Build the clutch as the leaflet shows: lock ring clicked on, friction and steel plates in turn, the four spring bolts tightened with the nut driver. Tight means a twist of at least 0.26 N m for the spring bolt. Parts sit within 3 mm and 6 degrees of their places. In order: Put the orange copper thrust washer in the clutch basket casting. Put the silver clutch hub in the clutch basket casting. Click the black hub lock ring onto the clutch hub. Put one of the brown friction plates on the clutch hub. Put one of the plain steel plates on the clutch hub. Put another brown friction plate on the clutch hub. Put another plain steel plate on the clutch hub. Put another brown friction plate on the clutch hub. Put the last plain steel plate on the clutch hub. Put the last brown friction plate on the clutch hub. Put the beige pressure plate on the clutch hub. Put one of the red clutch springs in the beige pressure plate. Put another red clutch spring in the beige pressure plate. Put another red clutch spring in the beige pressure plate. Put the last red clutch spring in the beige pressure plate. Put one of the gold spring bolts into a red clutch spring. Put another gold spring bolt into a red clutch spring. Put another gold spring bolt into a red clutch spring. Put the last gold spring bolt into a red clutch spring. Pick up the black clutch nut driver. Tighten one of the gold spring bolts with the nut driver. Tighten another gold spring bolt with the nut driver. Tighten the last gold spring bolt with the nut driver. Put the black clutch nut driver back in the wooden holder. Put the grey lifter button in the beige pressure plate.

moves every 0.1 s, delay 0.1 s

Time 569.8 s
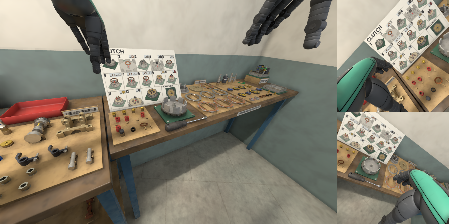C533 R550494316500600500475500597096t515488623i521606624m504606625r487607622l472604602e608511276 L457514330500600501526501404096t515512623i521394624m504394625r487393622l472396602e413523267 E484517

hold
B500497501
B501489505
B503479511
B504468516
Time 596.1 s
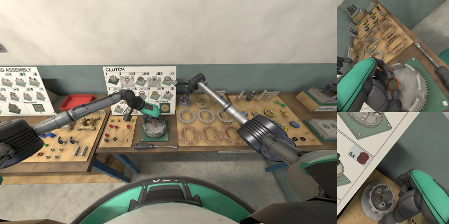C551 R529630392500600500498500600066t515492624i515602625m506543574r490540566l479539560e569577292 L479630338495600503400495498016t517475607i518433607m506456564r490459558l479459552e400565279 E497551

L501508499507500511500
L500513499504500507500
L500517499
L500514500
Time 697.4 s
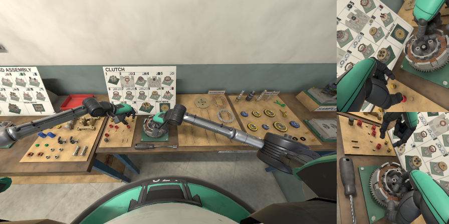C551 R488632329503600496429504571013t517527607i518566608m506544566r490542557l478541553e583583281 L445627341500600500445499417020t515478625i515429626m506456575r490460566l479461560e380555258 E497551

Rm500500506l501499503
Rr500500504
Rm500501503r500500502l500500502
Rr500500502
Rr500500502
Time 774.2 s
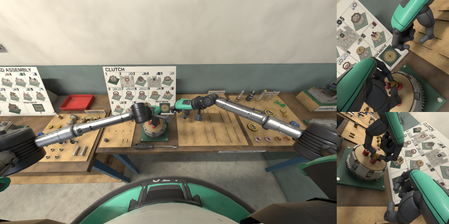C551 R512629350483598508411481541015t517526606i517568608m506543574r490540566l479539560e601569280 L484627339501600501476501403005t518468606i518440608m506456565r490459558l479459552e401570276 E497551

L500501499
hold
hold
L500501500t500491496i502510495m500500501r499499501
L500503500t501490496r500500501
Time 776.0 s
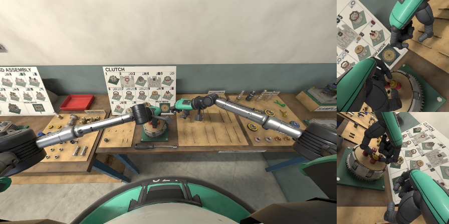C551 R512629350483598508411481541015t517526606i517568608m506543574r490540566l479539560e601569280 L484628339501600501476501403014t517474606i517432608m506457574r490460564l479461559e401570276 E497551

Lr500500502
L499498500t500501500i500499500r500500502
L490489502
L479482506
L467486509
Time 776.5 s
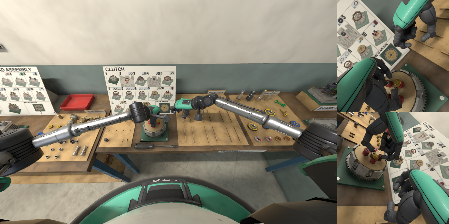C551 R512629350483598508411481541015t517526606i517568608m506543574r490540566l479539560e600569280 L481625339501600501476501403015t517474606i517431608m506457574r490460566l479461560e399569275 E497551

L458496511
L453503512499502500500e476482484
L453508512499504500500e478482484
L454512513500507500500e482484485
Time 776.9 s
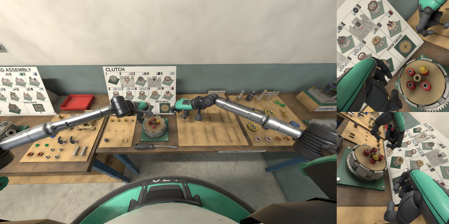C551 R512629350483598508411481541015t517526606i517568608m506543574r490540566l479539560e601569280 L464624344501600500474500403015t517474606i517431608m506457574r490460566l479461560e390563270 E497551

L456515512500509500500
L456517512500510500500
L456518511500510500500
L456518512501510500500
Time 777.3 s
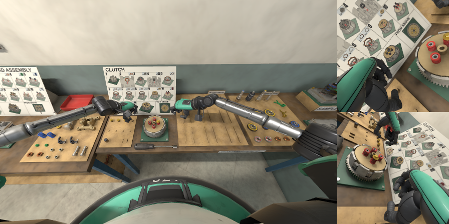C551 R512629350483598508411481541015t517526606i517568608m506543574r490540566l479539560e601569280 L445631349501600500461500408015t517474606i517431608m506457574r490460566l479461560e384557264 E497551

L459517511501509500500
L474510507501506500500
hold
hold
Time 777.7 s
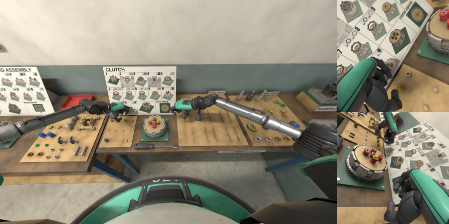C551 R512629350483598508411481541015t517526606i517568608m506543574r490540566l479539560e601569280 L431637353501600501452501412015t517474606i517431608m506457574r490460566l479461560e383555263 E497551

hold
hold
L499509500499500501500
L499518499
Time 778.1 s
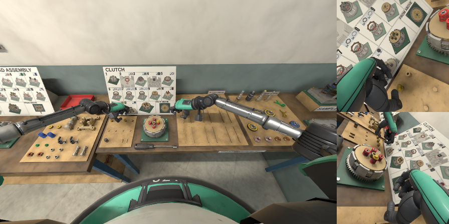C551 R512629350483598508411481541015t517526606i517568608m506543574r490540566l479539560e601569280 L431637353500600501452501412015t517474606i517431608m506457574r490460566l479461560e382555263 E497551

L500520499500500501500
L500516500
L500510500
hold
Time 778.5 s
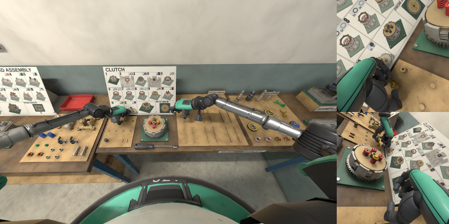C551 R512629350483598508411481541015t517526606i517568608m506543574r490540566l479539560e601569280 L431645353499600500452500412015t517474606i517431608m506457574r490460566l479461560e385559264 E497551

hold
Lt500498500i500503500
Lt500495500i500505500
hold
Li500505500
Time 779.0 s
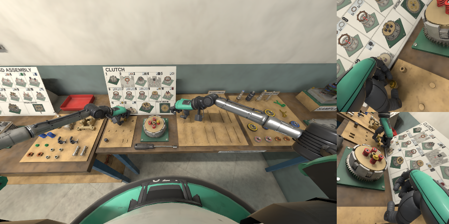C551 R512629350483598508411481541015t517526606i517568608m506543574r490540566l479539560e601569280 L431645353499600500452500412010t517471606i517435608m506457574r490460566l479461560e385559264 E497551

Li500505500
Lt500499500i500505500
Lt501498500i501505500
Lt500497500i500500499
Lt500499500i500501499
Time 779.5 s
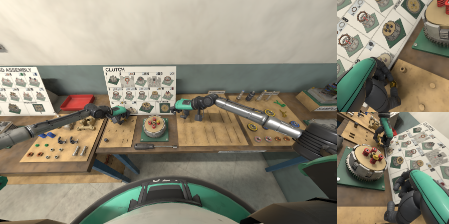C551 R512629350483598508411481541015t517526606i517568608m506543574r490540566l479539560e601569280 L431645353499600500452500412005t518469606i518440609m506457574r490460566l479461560e385559264 E497551

Lt500499499i500504498m500500499r500500499l500500499
Lt500498498i501506498m500500497r500500497l500500497
hold
Li501505498m500500497r500500497
Lm500500497r500500497l501499497
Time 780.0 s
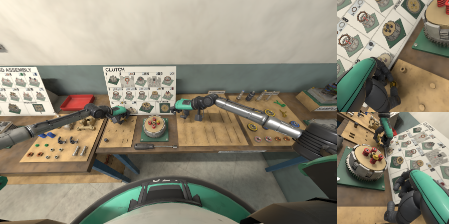C551 R512629350483598508411481541015t517526606i517568608m506543574r490540566l479539560e601569280 L431645353499600500452500412005t518468606i518440608m506457571r490460563l479461557e385559264 E497551

Lm500500497
L500499499m500500497r500500497
L500491499m500500497l500499498
L501482499
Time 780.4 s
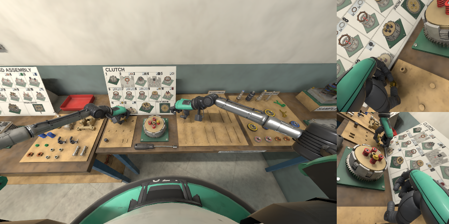C551 R512629350483598508411481542015t517526606i517568608m506543574r490540566l479539560e601569280 L431644352499600500452500412005t517468606i518440608m506457567r491460560l479460554e384558264 E497551

L510471498m500499497r499499498
L522466496e495488501
L535468494
L543474493
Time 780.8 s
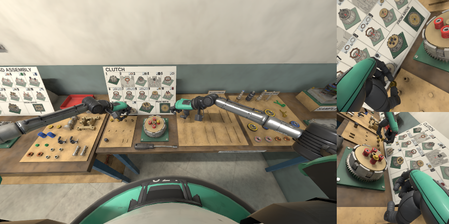C551 R512629350483598508411481541015t517526606i517568608m506543574r490540566l479539560e601569280 L437632352499600501452500412005t518468606i518440608m506456565r490459558l479459553e383554264 E497551

L548479493499499500500r500499499l500500499
L550483492499497500500
L550489491500492499500
L551495491501487499500
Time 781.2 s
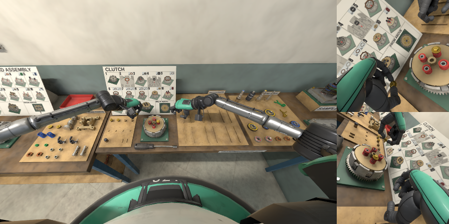C551 R512628350483598508411481542015t517526606i517568608m506543574r490540566l479539560e601569280 L457624348499600500455499411005t518468606i518440608m506456564r490458557l478459552e385556268 E497551

L552499490500484499500
L549500492500485499500e529520519
L530500495501490499500e520511513
L511500498
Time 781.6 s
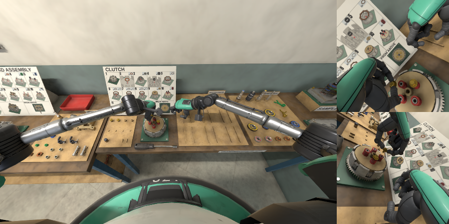C551 R512629350483598508411481541015t517526606i517568608m506543574r490540566l479539560e600569280 L478623345501600501476501403005t518468606i518440608m506456564r490458557l478459552e398565277 E497551

hold
hold
hold
hold
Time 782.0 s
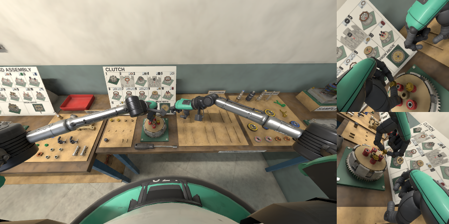C551 R512629350483598508411481541015t517526606i517568608m506543574r490540566l479539560e601569280 L479624345501600501476502403005t518468606i518440608m506456564r490458557l478459552e398566277 E497551

L499503500499500495500
L498506500499500490500
L497507500499500491500
L498505500
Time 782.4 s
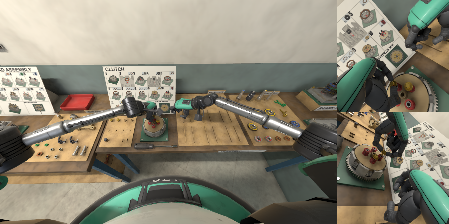C551 R512629350483598508411481541015t517526606i517568608m506543574r490540566l479539560e600569280 L479625344510600500476502403005t518468606i518440608m506456564r490458557l478459552e396566275 E497551

L500504500
L501504500
hold
hold
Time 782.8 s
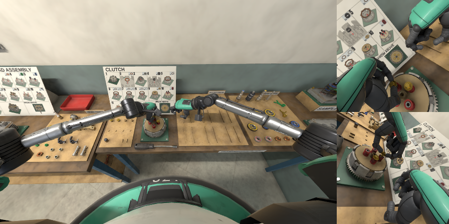C551 R512629350483598508411481541015t517526606i517568608m506543574r490540566l479539560e601569280 L479626345512599500476503403005t518468606i518440608m506456564r490458557l478459552e396566274 E497551

L499501500
hold
hold
hold
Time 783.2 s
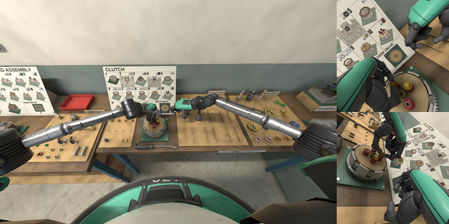C551 R512629350483598508411481541015t517526606i517568608m506543574r490540566l479539560e601569280 L479627344512599500476503403005t518468606i518440608m506456564r490458557l478459552e396567273 E497551

L500501500t500498498i501504499m500500502r500500502l500500502
L500503500t500498499i500503499
Lt500499500i500501500m500500501r500500501l500500501
L499501499t500501500i500499500m500500499r500500499l500500499
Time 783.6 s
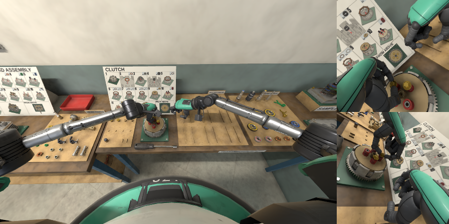C551 R512629350483598508411481541015t517526606i517568608m506543574r490540566l479539560e601569280 L479628345512599500476503403005t518468606i518440608m506456566r490458559l478459554e396567274 E497551

Li500498500
Lt500503500i500497500
Lt500503500r500500499
L500500500t500506500i499494500m500500501r500500501l501500501
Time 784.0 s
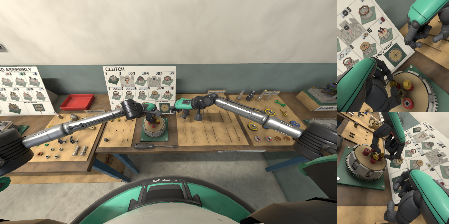C551 R512629350483598508411481541015t517526606i517568608m506543574r490540566l479539560e601569280 L478628344512599500476503403008t518470606i518438608m507456565r490458558l478459552e396567273 E497551

Lt500503500i499494500m500501505r500502503l500500502
Lt499502500i499496500m500500506r500503504l500500503
Lm500500506r500501505l500500503
Lm500500505r500500504l500500503
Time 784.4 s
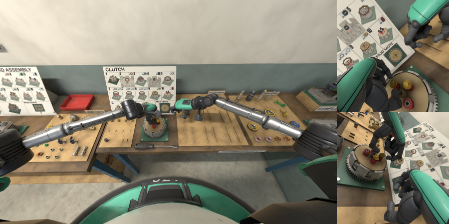C551 R512629350483598508411481541015t517526606i517568608m506543574r490540566l479539560e601569280 L479628344512599500476503403014t517474606i517432608m507456571r490461562l478459555e396567273 E497551

Lr500499503
Lr500500502l500500502
Lr500500502
Ll501502502
L498498500t500501500
L489489501l501501501
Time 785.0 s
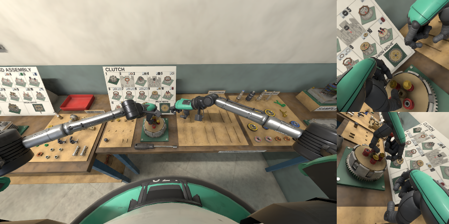C551 R512629350483598508411481541015t517526606i517568608m506543574r490540566l479539560e601569280 L479628345512599500476503403014t517474606i517432608m507456574r490460566l478460558e396567273 E497551

L477482503
L464486505
L454496506
L450504507500502500500
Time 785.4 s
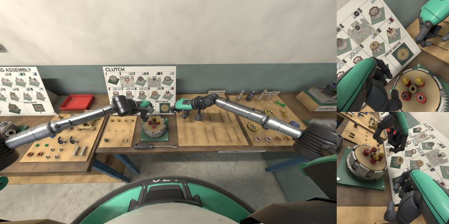C551 R512629350483598508411481541015t517526606i517568608m506543574r490540566l479539560e601569280 L469623346511599500476503403015t517475606i517432608m507456574r490460566l479461559e390562270 E497551

L450509506500505502500e482482484
L451512506500508504500
L452514507501509504500
L453516507501510504500
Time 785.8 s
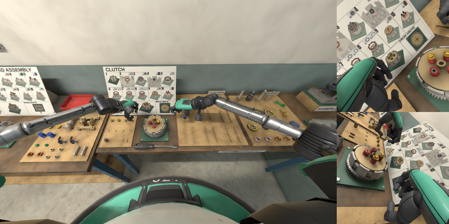C551 R512629350483598508411481541015t517526606i517568608m506543574r490540566l479539560e601569280 L448626348508600499470502405015t517475606i517432608m507456574r490460566l479461559e383556263 E497551

L453516507501510505500
L453517506501510505500
L456516505501509505500
L472510503
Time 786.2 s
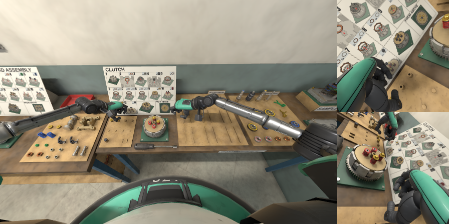C551 R512629350483598508411481541015t517526606i517568608m506543574r490540566l479539560e601569280 L425634352501600500455500411015t517475606i517432608m507456574r490460566l479461559e380553260 E497551

L490503501500502501500
hold
hold
hold
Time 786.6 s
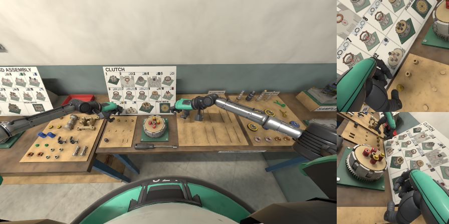C551 R512629350483598508411481541015t517526606i517568608m506543574r490540566l479539560e601569280 L421636352499600500452500412015t517475606i517432608m507456574r490460566l479461559e380553260 E497551

L500500500
L499506500
L498515501
L498521501
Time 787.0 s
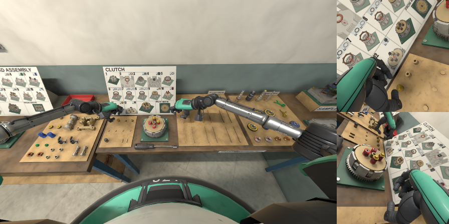C551 R512629350483598508411481541015t517526606i517568608m506543574r490540566l479539560e601569280 L420637352499600500452500412015t517475606i517432608m507456574r490460566l479461559e380553260 E497551

L499520501
L499514500
L500506500
hold
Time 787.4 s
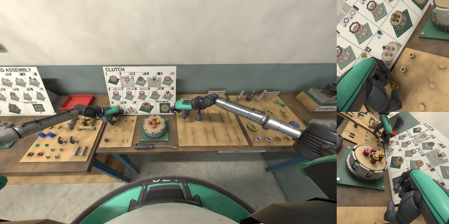C551 R512629350483598508411481541015t517526606i517568608m506543574r490540566l479539560e601569280 L420645352499600500452499412015t517475606i517432608m507456574r490460566l479461559e383557262 E497551

hold
Lt501495500i501505500
hold
Li500505500
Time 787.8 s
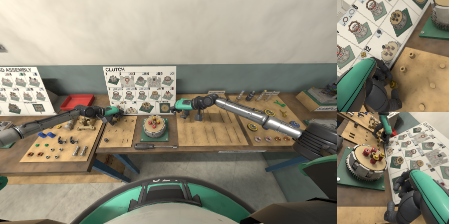C551 R512629350483598508411481541015t517526606i517568608m506543574r490540566l479539560e601569280 L420645353499600500452500412010t518471606i518435608m507456574r490460566l479461559e383557262 E497551

Lt500498500i500505500
Lt500499500i501505500
Lt500498500i501505500
Lt500501500i500501499
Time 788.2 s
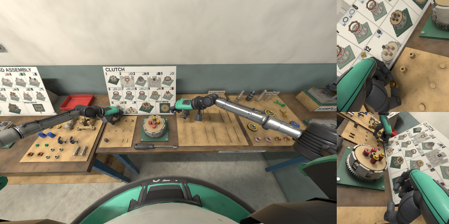C551 R512629350483598508411481541015t517526606i517568608m506543574r490540566l479539560e601569280 L420645353499600500452500412006t518469607i518440609m507456574r490460566l479461559e383557262 E497551

L500500499t500499499i500503498m500500499r500499499l500500499
Lt500498498i500504497m500500497r500500497l500500497
hold
Lt500497499i501505499m500500497r500500497
Lm500500497r500500497l501499498
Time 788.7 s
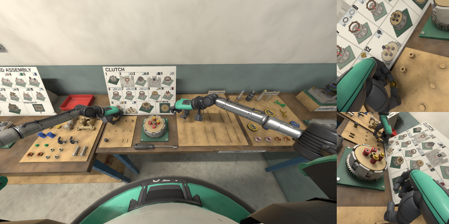C551 R512629350483598508411481541015t517526606i517568608m506543574r490540566l479539560e601569280 L420645353499600500452500412005t518469606i518440607m507456571r490460563l479461557e383557262 E497551

Lm500500497r500500497l501499498
Li501505498m500500497r500500497l500499498
hold
L500496499m500500497r500499498l500500498
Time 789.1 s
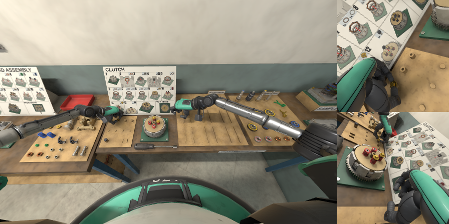C551 R512629350483598508411481541015t517526606i517568608m506543574r490540566l479539560e601569280 L420645353499600500452500412005t518468607i518440608m507456568r490460561l479460555e382557262 E497551

L500487499e496491499
L506477498
L517469494m500499499r499499499l500499499
L531470489
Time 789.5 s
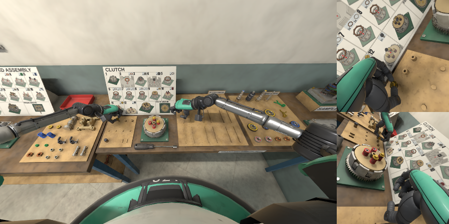C551 R512629350483598508411481541015t517526606i517568608m506543574r490540566l479539560e601569280 L422638352499600500452500412005t518468607i519440608m507456565r490459559l479460553e380553260 E497551

L542476486
L547482484r500499499
L549483484499501499500
L549484484499500499500
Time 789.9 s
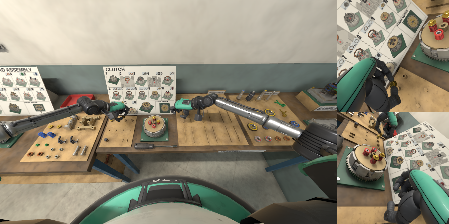C551 R512629350483598508411481541015t517526606i517568608m506543574r490540566l479539560e601569280 L437630347499600500452500412005t518468607i519440608m507455565r490459558l478459552e380552260 E497551

L549487483500498500500
L549491482500494500500
L550495482500489500500e516517517
L551498482500485500500e522521520
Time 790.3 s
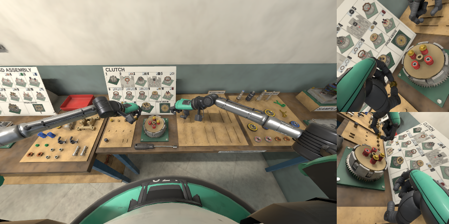C551 R512629350483598508411481541015t517526606i517568608m506543574r490540566l479539560e601569280 L458624340500600500455500411005t518468607i519441608m507455565r490458557l478459552e383556264 E497551

L551500483501484499500
L539499487501487499500
L519500493
L505500498500498500500
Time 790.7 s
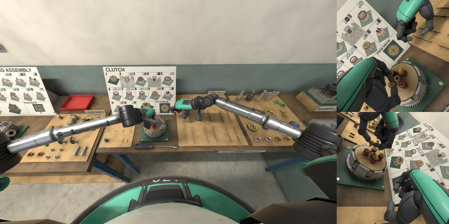C551 R512629350483598508411481541015t517526606i517568608m506543574r490540566l479539560e600569280 L477624333501600501475501403005t518468607i519441608m507455565r490458557l478459552e393566271 E497551

hold
L499500500
L499502500499501497500
L499505501498500492500
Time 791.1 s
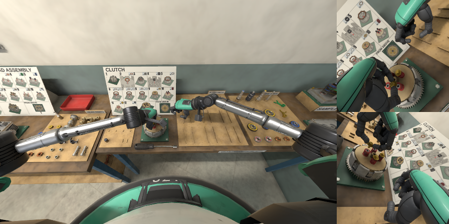C551 R512629350483598508411481541015t517526606i517568608m506543574r490540566l479539560e601569280 L479624332501600501477501403005t518468607i519441608m507455565r490458557l478459552e394567271 E497551

L498507501498500490500
L499506500499500493500
L499505500500500497500
L500504500
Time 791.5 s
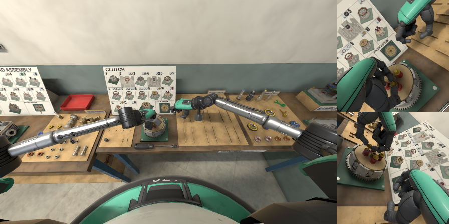C551 R512629350483598508411481541015t517526606i517568608m506543574r490540566l479539560e601569280 L479626333512599499476502403005t518468607i519441608m507455565r490458557l478459552e392567269 E497551

L500504500
hold
hold
hold
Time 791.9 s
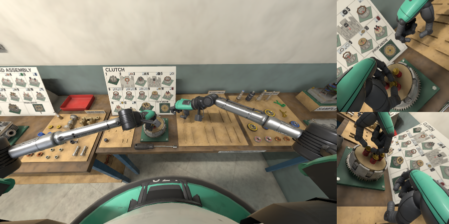C551 R512629350483598508411481541015t517526606i517568608m506543574r490540566l479539560e600569280 L479628333512599499476502403005t518468607i519441608m507455565r490458557l478459552e392567268 E497551

hold
L500500500m500501502r500500502l500501501
L500501500i500503498
L499502500t500499499i500501499m500500501r500500501l500500501
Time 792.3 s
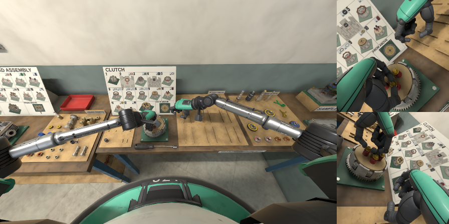C551 R512629350483598508411481541015t517526606i517568608m506543574r490540566l479539560e601569280 L479628333512599499476502403005t518468607i519441608m507456566r490458558l478459553e392567268 E497551

Lt500501500i500499500m500499499r500500499l500499499
Lt500502500i500499500m500499498
Lt500503500i500498500
Lt500503501i500497501r500500499
Lt499506501i499492500m500501501r500500501l501500501
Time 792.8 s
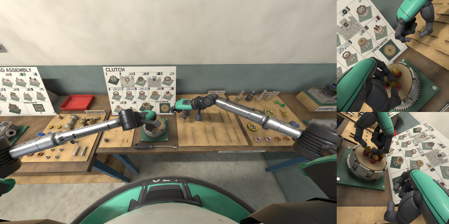C551 R512629350483598508411481541015t517526606i517568608m506543574r490540566l479539560e600569280 L479628333512599499476502403007t518470606i518439608m507455565r490458558l478459552e392567268 E497551

Lt499504500m500501505r500500502l500500503
Lt499502499i499496499m500501507r500503504l501502505
Lm500500506r500501505l500501503
Lm500500505r500501505
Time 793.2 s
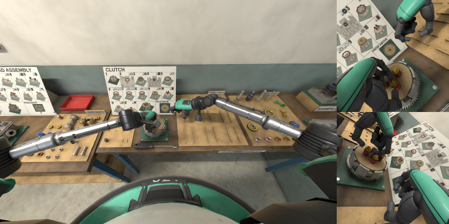C551 R512629350483598508411481541015t517526606i517568608m506543574r490540566l479539560e601569280 L479629333512599499476502403015t517474607i518432608m507456569r490459560l478459555e392567268 E497551

Ll500500502
Lr500500502
Lr500500502
Ll500500501
L498498500t500501500i499499500
